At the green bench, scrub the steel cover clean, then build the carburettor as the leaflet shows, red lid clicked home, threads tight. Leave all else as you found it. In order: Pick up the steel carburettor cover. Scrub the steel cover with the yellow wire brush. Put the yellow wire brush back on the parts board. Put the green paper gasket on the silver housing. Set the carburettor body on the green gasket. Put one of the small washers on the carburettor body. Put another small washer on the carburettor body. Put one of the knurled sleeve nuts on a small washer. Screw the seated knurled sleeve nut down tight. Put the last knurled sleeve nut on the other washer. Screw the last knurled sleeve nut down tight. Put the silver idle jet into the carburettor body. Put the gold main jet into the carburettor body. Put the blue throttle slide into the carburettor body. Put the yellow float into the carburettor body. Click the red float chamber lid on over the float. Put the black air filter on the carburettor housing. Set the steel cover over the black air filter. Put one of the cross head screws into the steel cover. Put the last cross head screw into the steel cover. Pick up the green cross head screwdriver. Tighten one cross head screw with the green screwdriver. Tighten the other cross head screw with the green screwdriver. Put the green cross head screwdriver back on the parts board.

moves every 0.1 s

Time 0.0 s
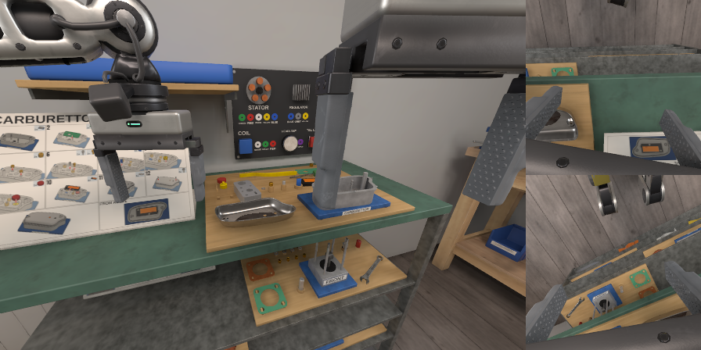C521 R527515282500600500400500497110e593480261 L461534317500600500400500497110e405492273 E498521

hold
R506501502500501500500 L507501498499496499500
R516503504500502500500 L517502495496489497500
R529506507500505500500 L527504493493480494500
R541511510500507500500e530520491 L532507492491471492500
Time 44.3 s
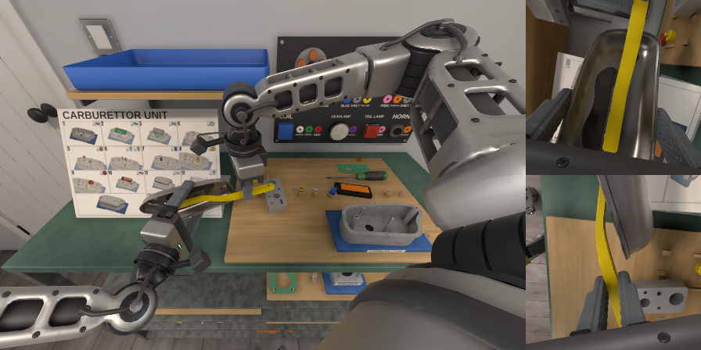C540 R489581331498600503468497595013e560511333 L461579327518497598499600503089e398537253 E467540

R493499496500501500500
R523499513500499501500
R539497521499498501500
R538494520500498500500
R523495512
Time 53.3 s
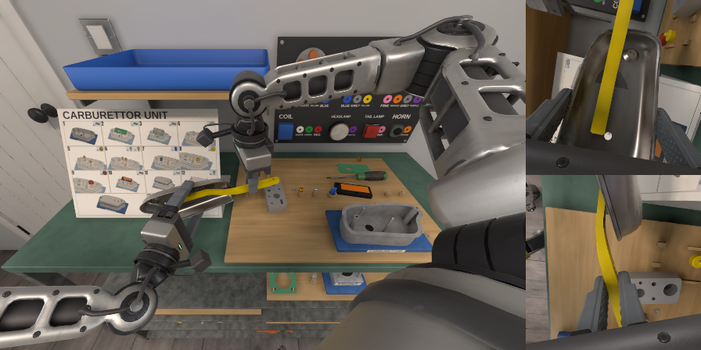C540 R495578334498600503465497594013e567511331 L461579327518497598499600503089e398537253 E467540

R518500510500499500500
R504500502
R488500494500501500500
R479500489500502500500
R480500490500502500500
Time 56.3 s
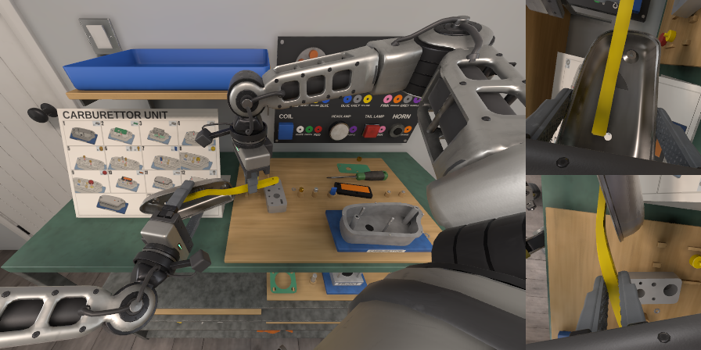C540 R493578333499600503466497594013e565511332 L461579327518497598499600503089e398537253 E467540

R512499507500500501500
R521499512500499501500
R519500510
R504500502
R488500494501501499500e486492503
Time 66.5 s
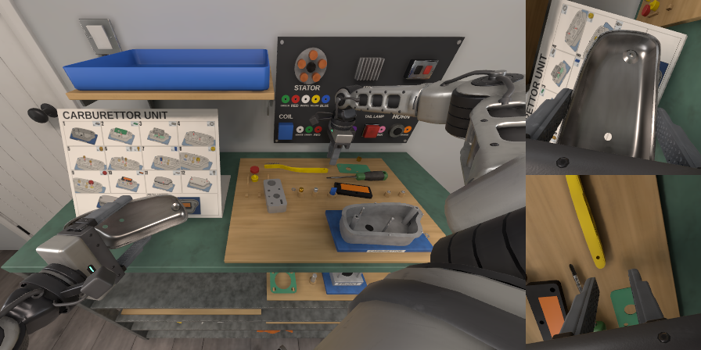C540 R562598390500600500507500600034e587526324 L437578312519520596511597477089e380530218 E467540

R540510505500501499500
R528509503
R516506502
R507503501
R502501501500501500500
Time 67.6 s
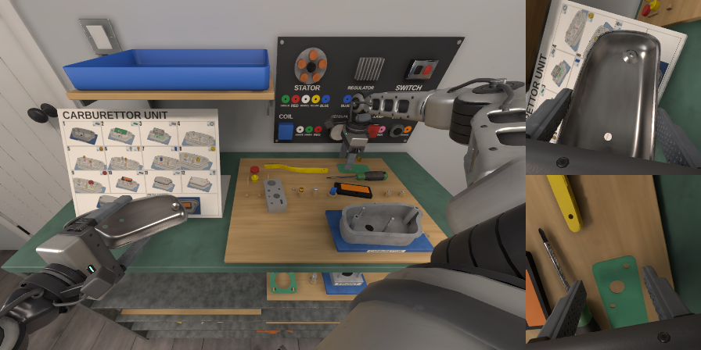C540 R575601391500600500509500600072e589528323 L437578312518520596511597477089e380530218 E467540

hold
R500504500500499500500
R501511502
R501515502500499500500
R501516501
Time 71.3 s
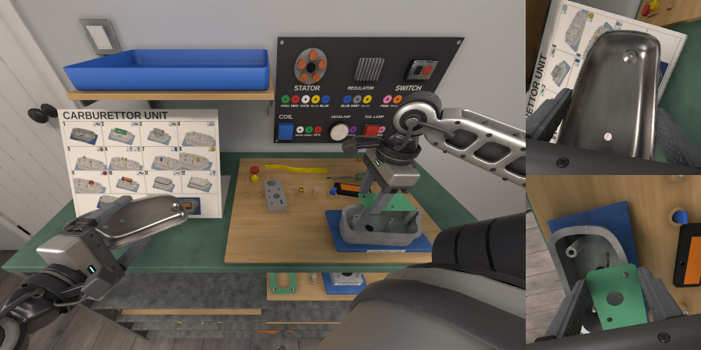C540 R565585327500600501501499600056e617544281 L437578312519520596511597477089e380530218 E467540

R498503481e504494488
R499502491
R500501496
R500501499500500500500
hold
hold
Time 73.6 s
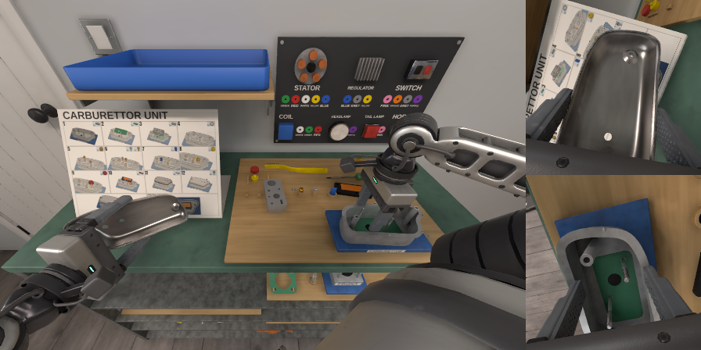C540 R564592324500600501500499600066e618541276 L437578312518520596511597477089e380530218 E467540

R498481501500502500500
R485477505500512502500
R469480511501523504500e492493533
R455490518501532504500e487487547
R447501522501538505500
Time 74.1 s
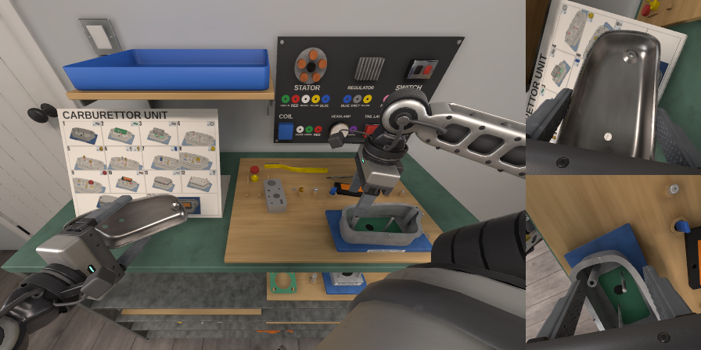C540 R552582328496600502529499596066e615538289 L437578312518520596511597477089e380530218 E467540

R444508526502540505500
R446512528503541505500
R448516530504541505500
R450519531505540504500e457482546
R453520530505539503500e454484542
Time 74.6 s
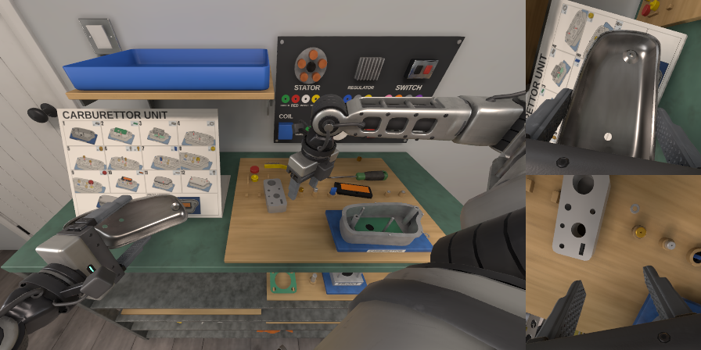C540 R524589343493599512586500552066e597527317 L437578312518520596511597477089e380530218 E467540

R457519529506536503500
R468516522505528502500
R480511515504519501500
R490505508502510501500
R496502504501504500500
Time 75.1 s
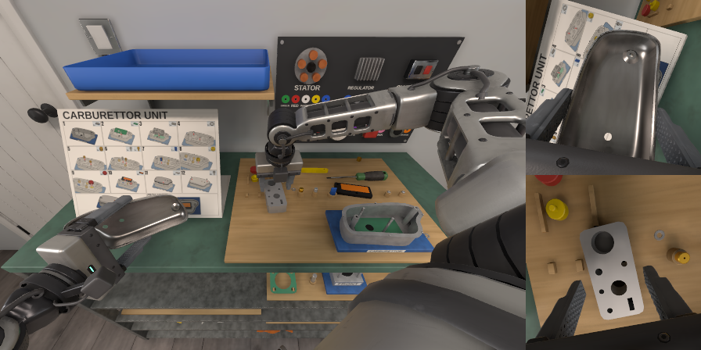C540 R509596353498598520600500510066e579525329 L437578312518520596511597477089e380530218 E467540

R499501501
hold
hold
hold
R501506499500499501507
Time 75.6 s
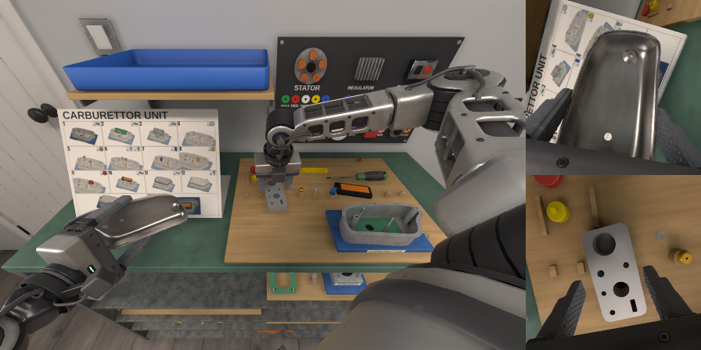C540 R509596353498598521600500509066e579525329 L437578312518520596511597477089e380530218 E467540

R502513498500497501500
R502515499
R501513500
R500508500
hold
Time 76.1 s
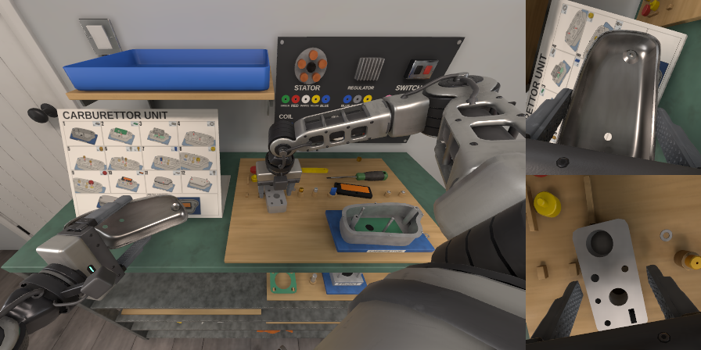C540 R510603353497598521599500512073e579527329 L437578312518520596511597477089e380530218 E467540

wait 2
R500500500500500500460
R500500500500500500460
R500500500500500500460
R500500500500500500490
R502494499500502500490
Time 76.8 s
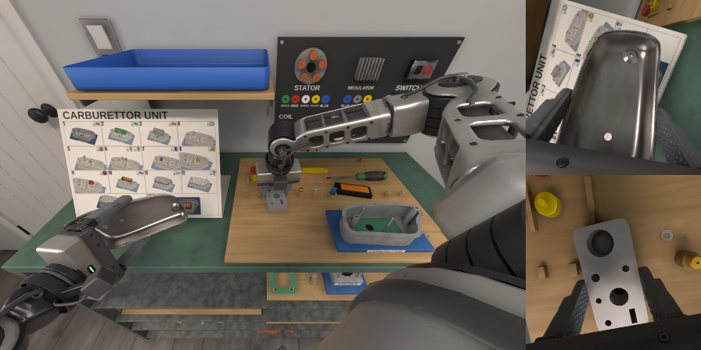C540 R510603353497598521599500512056e579527329 L437578312518520596511597477089e380530218 E467540

R504483498500505500490
R514471493500515500500
R529463484500530500500e522489486
R542462478500542500500
R550466474500548500500
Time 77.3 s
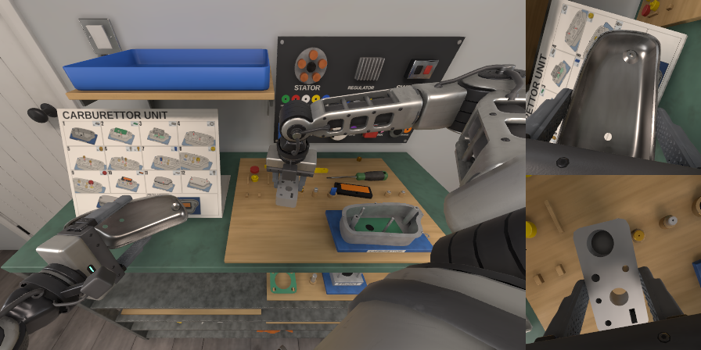C540 R521589347505598520596501472056e588524323 L437578312519520596511597477089e380530218 E467540

R554472472500549499500
R556475471500549499500
R557479472500549499500
R559484472500550499500
R559492473500546499500
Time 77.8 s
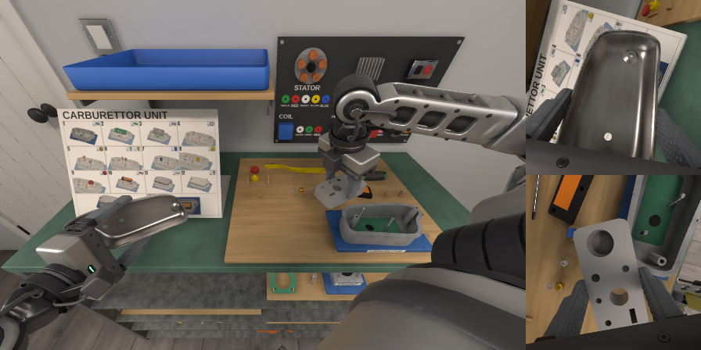C540 R550577332519598508538500408056e607531304 L437578312519520596511597477089e380530218 E467540

R557500476500538500500
R549505482500526500500e521516449
R536507488499512499500e514504461
R521506494e508497477
R510503498e504494489
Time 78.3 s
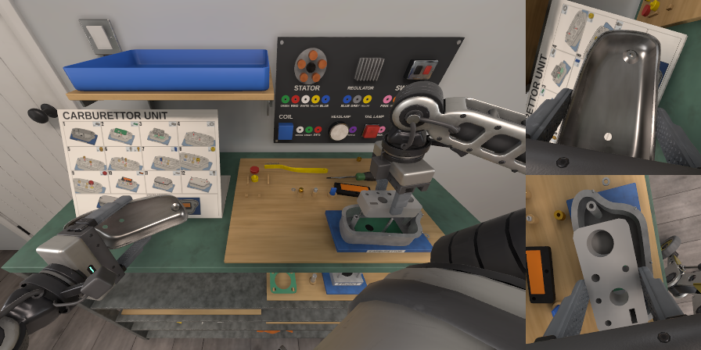C540 R572579324521598500500500400056e617538282 L436578312518520596511597477089e379530218 E467540

R504500499
hold
hold
hold
R500504500501501500500
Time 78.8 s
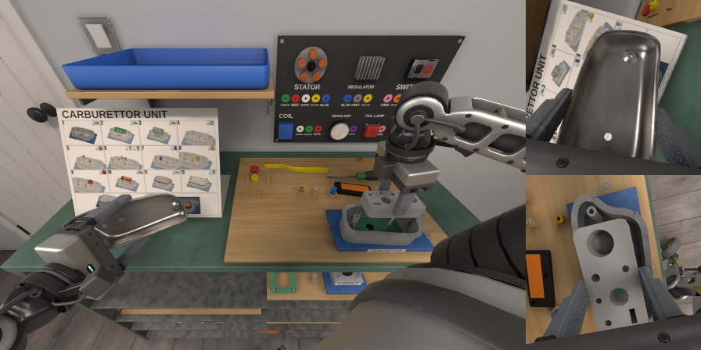C540 R573579324521598500500500400056e618536280 L437577312519520596511597477089e380530218 E467540

R500508500502501501500
R501508500e501493495
R500506500
R500506500
R500508500
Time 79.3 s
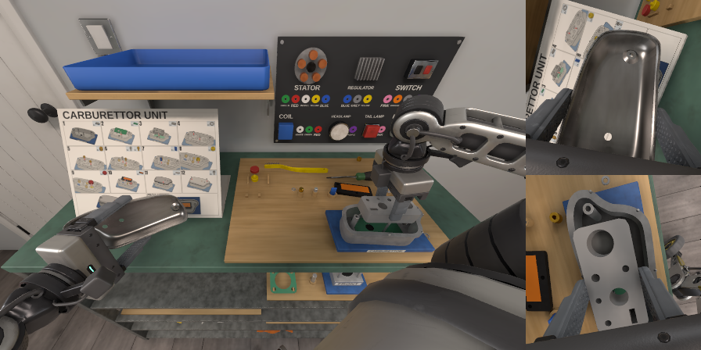C540 R573584324520598501499501400056e618535279 L436578312518520596511597477089e380530218 E467540

R500510500
R500512500
R500513500
R500512500
R500507500
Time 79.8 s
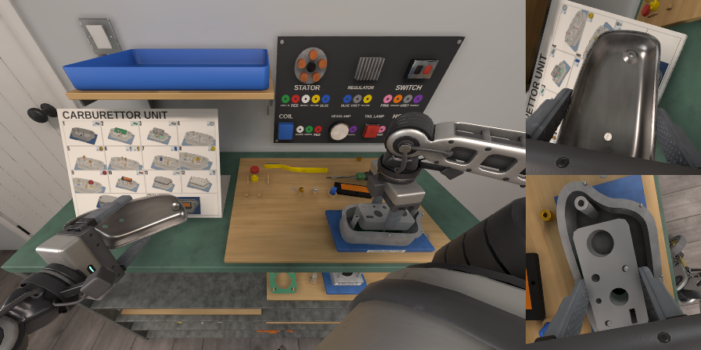C540 R573591324520598501499501400056e618534278 L437578312518520596511597477089e380530218 E467540

hold
hold
hold
R500499500500500500510
hold
hold
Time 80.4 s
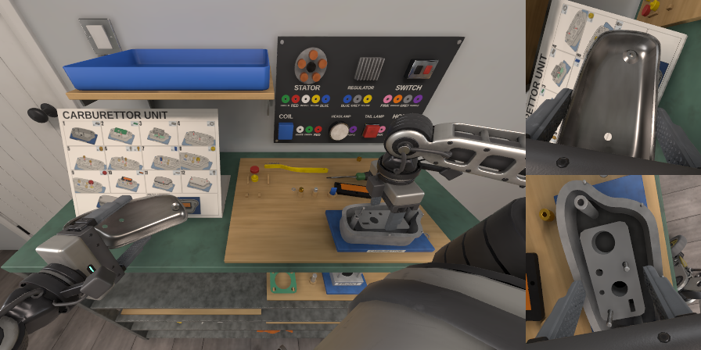C540 R573591324520598501499501400066e619534279 L437578312519520596511597477089e380530218 E467540

hold
R500495499
R499485499
R491479507500492501500
R475480519499477502500
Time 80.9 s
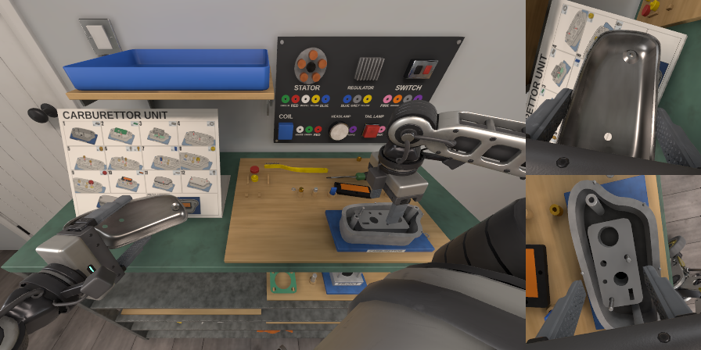C540 R572586325519598502503501400066e618534280 L437578312518520596511597477089e380530218 E467540

R461485530498464504500
R453490536497456504500
R451495538496451505500
R450500538494450504500
R452508538493450504500
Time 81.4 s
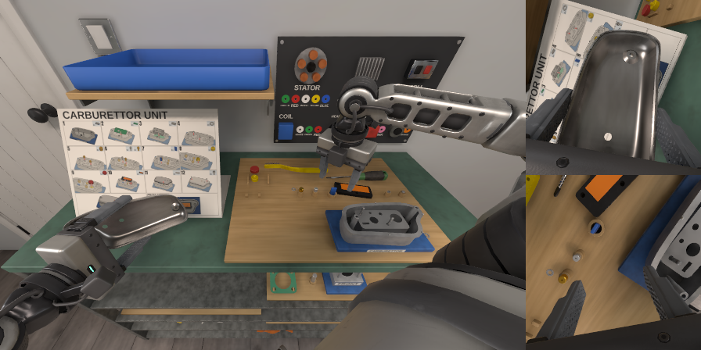C540 R548581343509599506574498432066e607531305 L437578312518520596511597477089e380530218 E467540

R456518537493450503500e464495542 Le499500500
R462529535494455503500
R467536533496464503500
R475535527498477503500
R484526519501490502500e482503514
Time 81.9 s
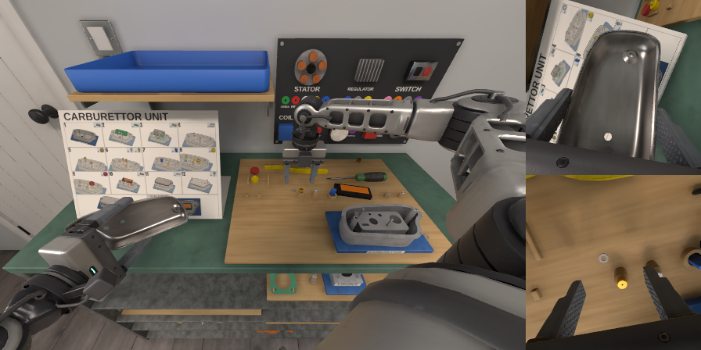C540 R528598361501600499600499499066e589532323 L437579312518520596511597477089e380531218 E467540

R492516511
R497507506
hold
R500501501500500501500
hold
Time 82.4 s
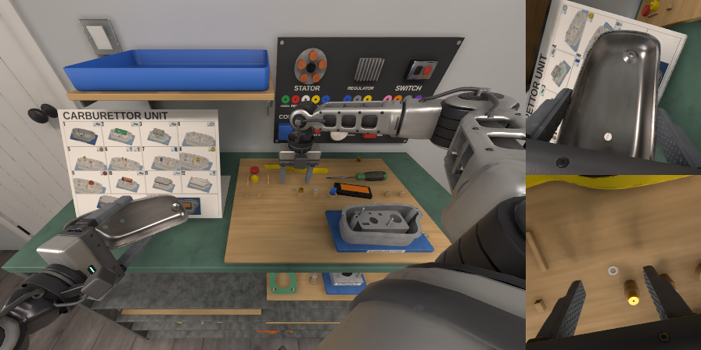C540 R526600364500600500600500500066e586532325 L437578312519520596511597477089e380530218 E467540

hold
hold
R501500500500500500460
hold
R500500500
hold
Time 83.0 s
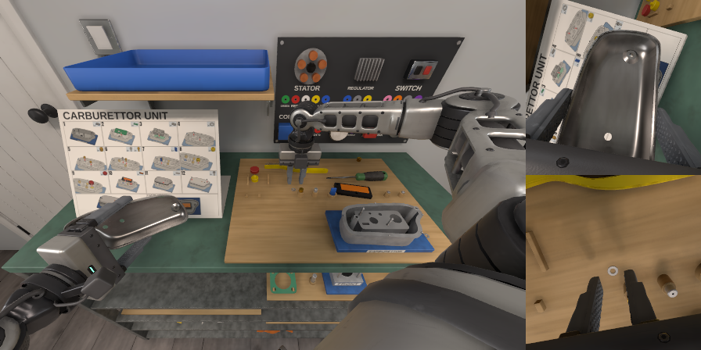C540 R526600364500600500600500500026e586532325 L437578312518520596511597477089e380531218 E467540

R500505499
R500514499
R500519499
R500519499
R500513500
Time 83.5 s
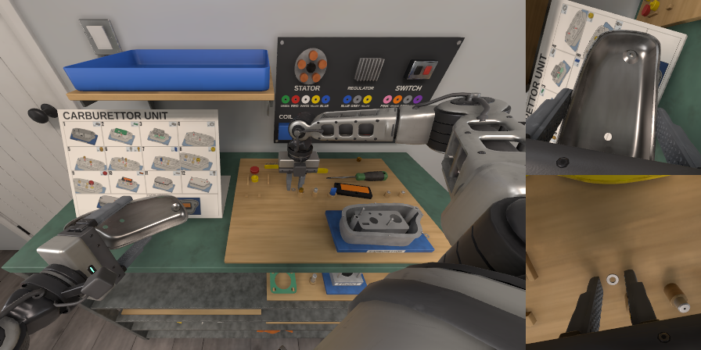C540 R526607363500600500600500500026e585534326 L437578312518520596511597477089e380531218 E467540

R500506500
hold
hold
R500502500500500500496
hold
R500502500500500500496
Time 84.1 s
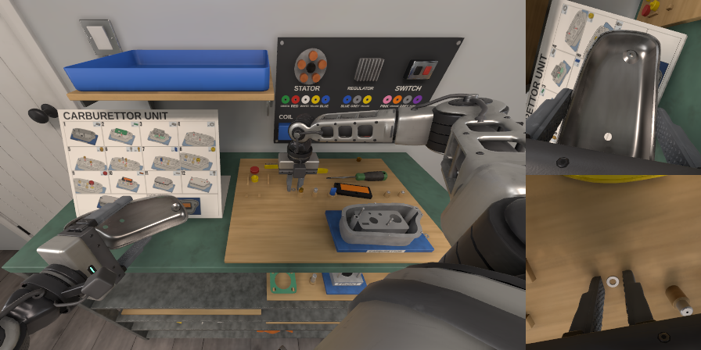C540 R526608364500600500600500500022e585534326 L437578312518520596511597477089e380531218 E467540

hold
R500502500500500500496
hold
R500502500500500500496
hold
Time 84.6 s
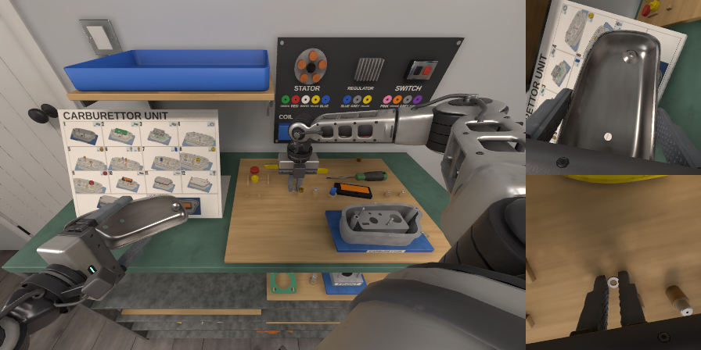C540 R526608364500600500600500500013e585534326 L437578312519520596511597477089e380531218 E467540

hold
R500502500500500500497
R501497499
R501487499500500500497
R504477496
R510471491
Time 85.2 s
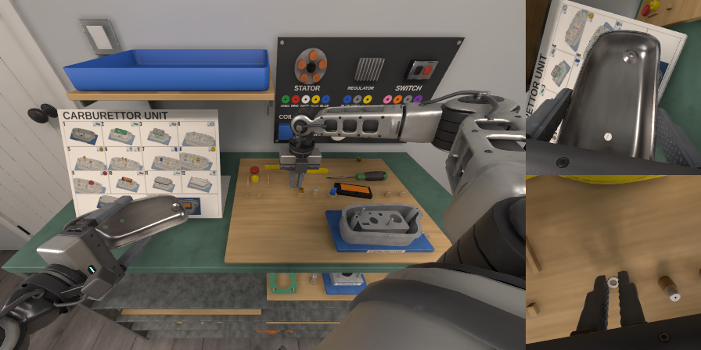C540 R527602362500600500600500500013e587533325 L437578312519520596511597477089e380530218 E467540

R520470483
R528469476
R534472470
R536478465
R537485462
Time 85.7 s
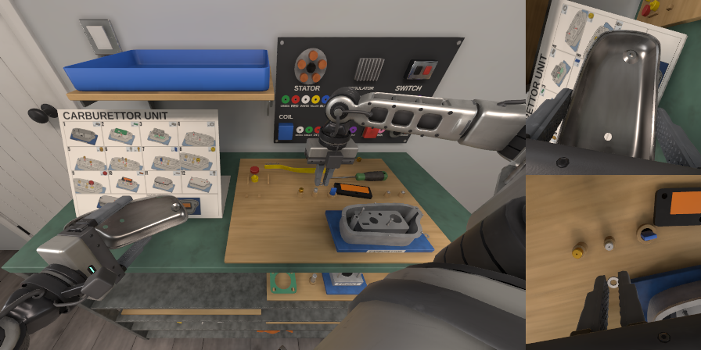C540 R543588347500600501600500500013e603531311 L437578312519520596511597477089e380531218 E467540

R538491460
R536496462e527507451
R533500466e522508454
R526502473e516507461
R519502480
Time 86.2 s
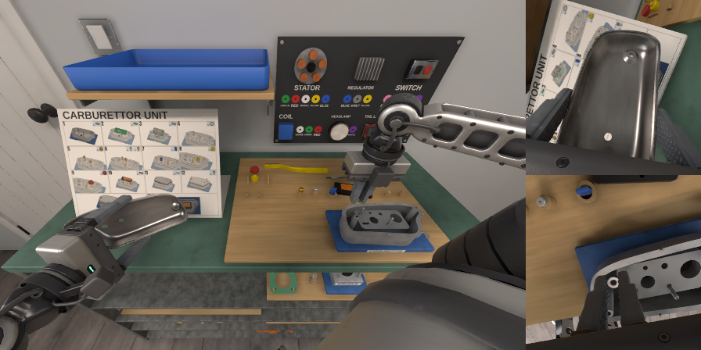C540 R560586330500600501600500499013e616533287 L437577312519520596511597477089e379530218 E467540

R512502487
R506501494
R502501498
hold
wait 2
R501503501499500500500
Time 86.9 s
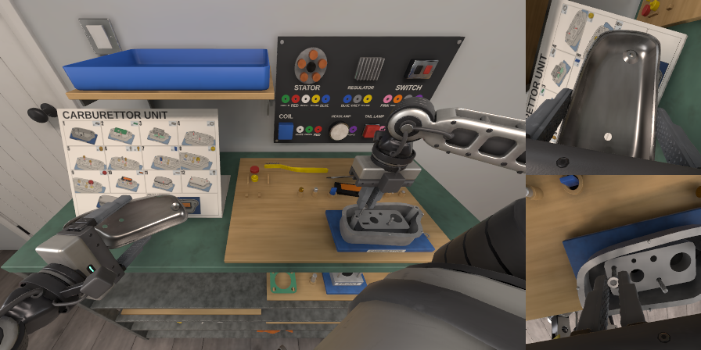C540 R562586327500600500600500500013e618533281 L437578312518520596511597477089e380530218 E467540

R502507501
R501511500
R500512500
R500514500
R500515500
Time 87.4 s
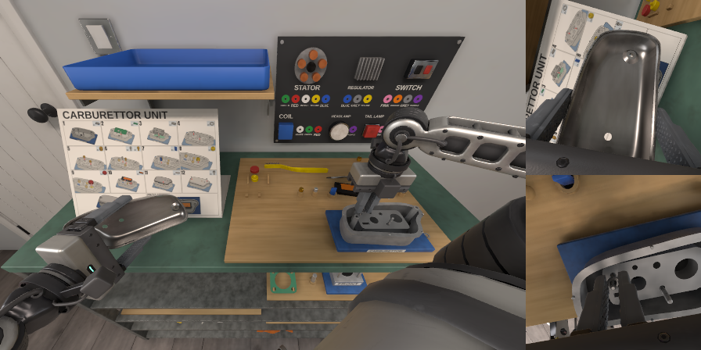C540 R563592328500600499600500500013e618533282 L437578312518520596511597477089e380530218 E467540

R500510500
hold
hold
R500500500
R500500500500499500510
hold
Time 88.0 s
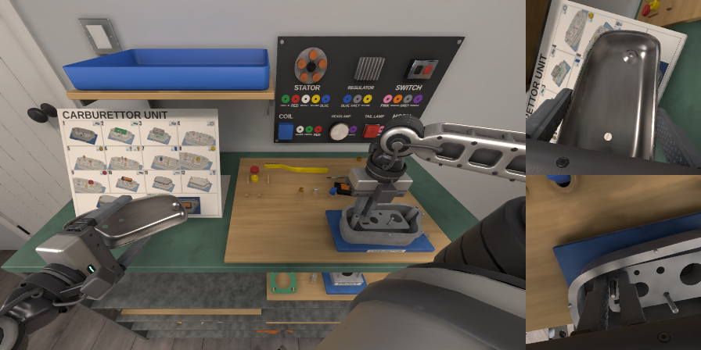C540 R563595328500600499600500500018e618532282 L437578312519520596511597477089e380530218 E467540

R500500500500500500500
hold
R500498500
R500489500
R501479499500501500500
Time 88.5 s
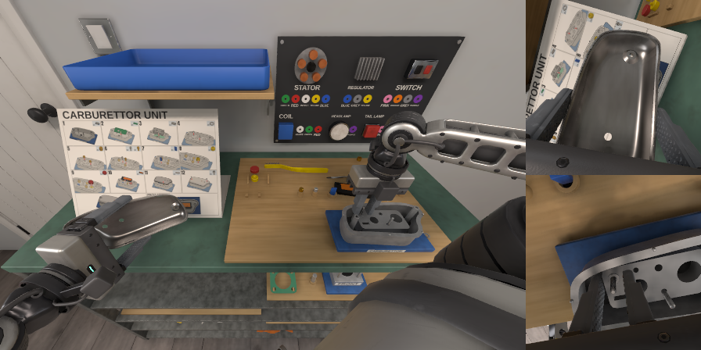C540 R563592328500600499600500500023e618532282 L437578312518520596511597477089e380530218 E467540

R507472496498508500500e502506492
R516469493496517500500
R533470488495532499500
R547475484496544497500e507488459
R556488485499550496500e505481450 Le499499500
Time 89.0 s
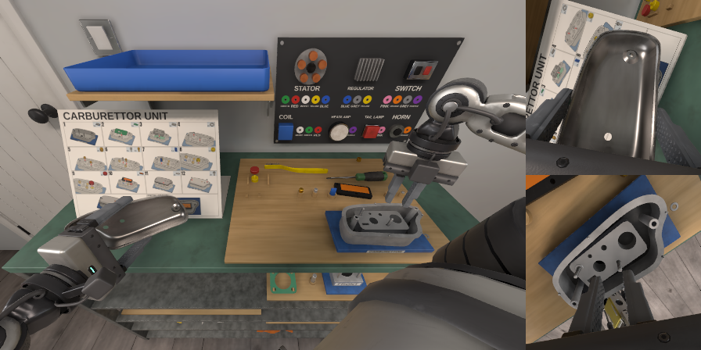C540 R578578322500600494586497450023e620534270 L437579312519520596511597477089e380531218 E467540

R560501490502551495500e501484451
R561514494504552495500e498497459
R557524497505551496500e497503467
R544537499504546498500e498505480
R529544500503539500500e498508490 Le500500501
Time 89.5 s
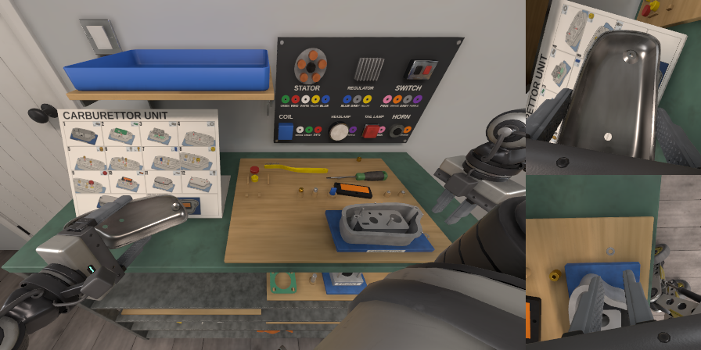C540 R606590320502600499514499401023e619530250 L437578312519520596511597477089e379530218 E467540

R513539501501524501500e500508497
R502528501e500507503
R498515501500500501500e500505504
R498506501
hold
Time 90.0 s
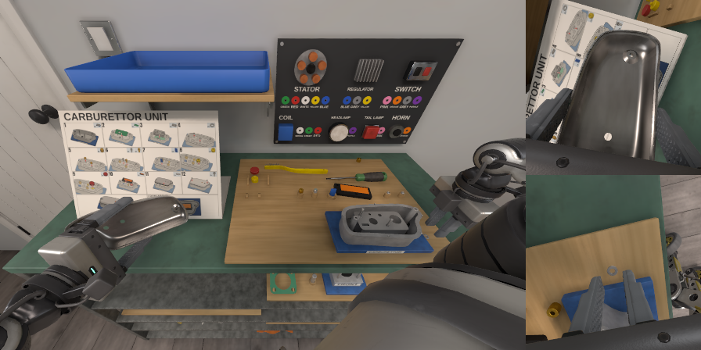C540 R608601320500600499500499400023e619534250 L437579312518520596511597477089e380531218 E467540

hold
R500500501
hold
R500502500500500500503
R500509500
R500517500501501500500
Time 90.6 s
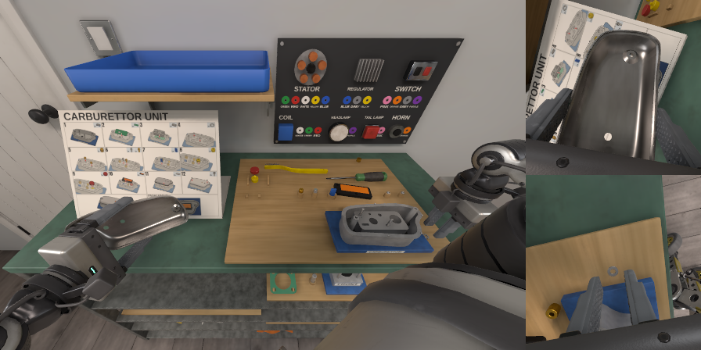C540 R607601320500600499500499400026e619534251 L437579312519520596511597477089e380531218 E467540

R499520501
R499517500
R500510500
hold
hold
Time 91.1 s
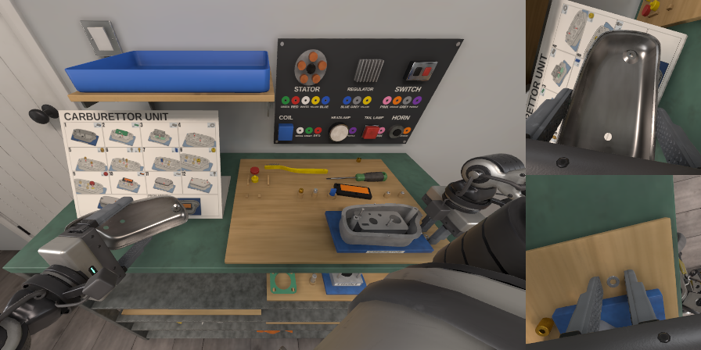C540 R607609320500600500499500400026e620535252 L437579312519520596512597477089e380531218 E467540

hold
R500502500500500500496
hold
R501502500500500500496
hold
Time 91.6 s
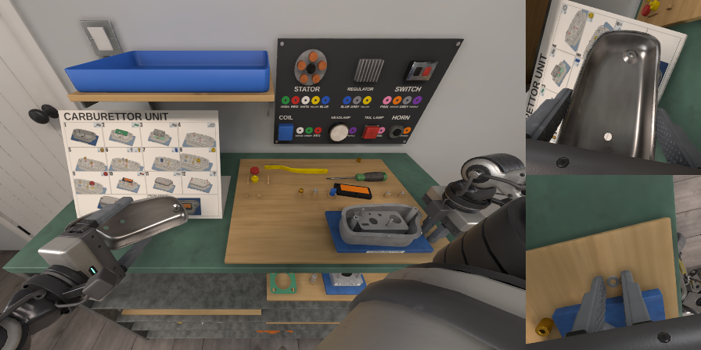C540 R607609320500600500499500400019e620535252 L437579312518520596512597477089e380531218 E467540

R501502500500500500496
hold
R500502500500500500496
hold
R500502500500500500497
hold
R500497500500498500497
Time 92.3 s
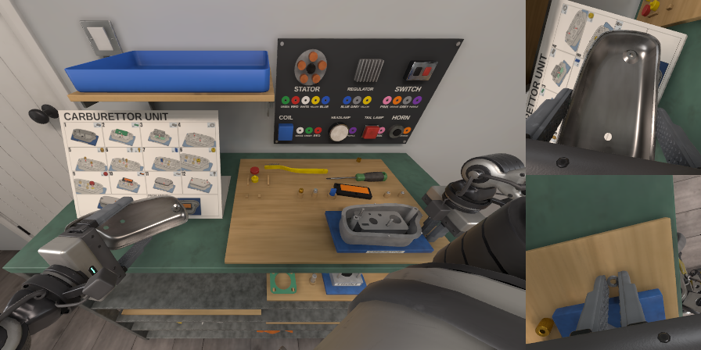C540 R607609320500600500499500400013e620535252 L437579312519520596512597477089e380531218 E467540

R501487500499496500500e500499499
R500473500498487499500e500496499
R500461499497473499500e501490499
R494457498498461500497e501488499
R483458497499454502500e500492498 Le499501500
